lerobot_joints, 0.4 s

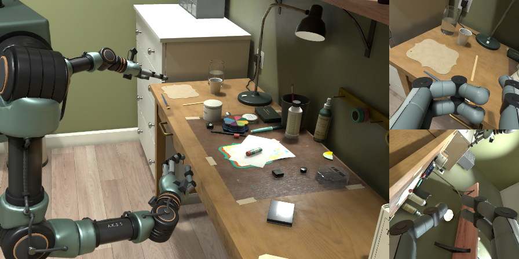R joints -14 -1 94 -72 49 27, 487 -66 93, 69 72 12, -55 41 73, 19, tips 0 -18 146, 12 17 147, -12 17 147. L joints 31 36 51 67 -30 62, 727 565 118, 90 3 -44, 14 -97 22, 37, tips 0 75 145, 12 22 97, -12 22 97. Torso joints 669. Camera -107 -1015 741, 50 75 -43, 84 -54 4
{"right_j1.pos": -14.4, "right_j2.pos": -0.6, "right_j3.pos": 94.2, "right_j4.pos": -71.9, "right_j5.pos": 49.1, "right_j6.pos": 27.0, "right_grip.pos": 15, "right_thumb_x.pos": 0.0, "right_thumb_y.pos": -18.3, "right_thumb_z.pos": 145.6, "right_index_x.pos": 11.5, "right_index_y.pos": 17.3, "right_index_z.pos": 146.7, "right_middle_x.pos": -11.5, "right_middle_y.pos": 17.3, "right_middle_z.pos": 146.7, "left_j1.pos": 30.8, "left_j2.pos": 36.1, "left_j3.pos": 51.0, "left_j4.pos": 67.1, "left_j5.pos": -30.4, "left_j6.pos": 62.4, "left_grip.pos": 29, "left_thumb_x.pos": 0.0, "left_thumb_y.pos": 75.3, "left_thumb_z.pos": 145.5, "left_index_x.pos": 11.5, "left_index_y.pos": 21.6, "left_index_z.pos": 97.4, "left_middle_x.pos": -11.5, "left_middle_y.pos": 21.6, "left_middle_z.pos": 97.4, "t1.pos": 669.2}

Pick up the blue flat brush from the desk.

{"right_j1.pos": -14.5, "right_j2.pos": -0.5, "right_j3.pos": 94.9, "right_j4.pos": -72.3, "right_j5.pos": 48.9, "right_j6.pos": 27.7, "right_grip.pos": 15, "right_thumb_x.pos": 0.0, "right_thumb_y.pos": -18.2, "right_thumb_z.pos": 144.9, "right_index_x.pos": 11.5, "right_index_y.pos": 17.1, "right_index_z.pos": 146.5, "right_middle_x.pos": -11.5, "right_middle_y.pos": 17.1, "right_middle_z.pos": 146.5, "left_j1.pos": 30.9, "left_j2.pos": 36.2, "left_j3.pos": 51.3, "left_j4.pos": 66.7, "left_j5.pos": -30.6, "left_j6.pos": 63.0, "left_grip.pos": 29, "left_thumb_x.pos": 0.0, "left_thumb_y.pos": 76.0, "left_thumb_z.pos": 145.6, "left_index_x.pos": 11.5, "left_index_y.pos": 21.7, "left_index_z.pos": 97.7, "left_middle_x.pos": -11.5, "left_middle_y.pos": 21.7, "left_middle_z.pos": 97.7, "t1.pos": 626.9}
